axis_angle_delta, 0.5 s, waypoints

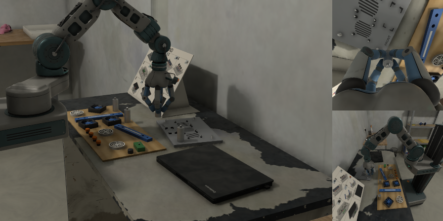R 588 55 83, -1 0 -100, -79 61 1, 20, tips 0 -18 157, 19 0 158, 0 21 157, -20 0 157. Base. Camera -310 -1392 641, 51 80 -32, 84 -54 1

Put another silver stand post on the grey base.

position: 3.8 0.6 0.0; rotation: 0.01 -0.04 1.00 17.0; gripper: 0.5; thumb: 0.0 1.2 -0.5; index: -1.9 0.0 -1.0; middle: 0.0 -1.7 -0.8; ring: 1.7 0.0 -0.9
base: 0.0 0.0 0.0
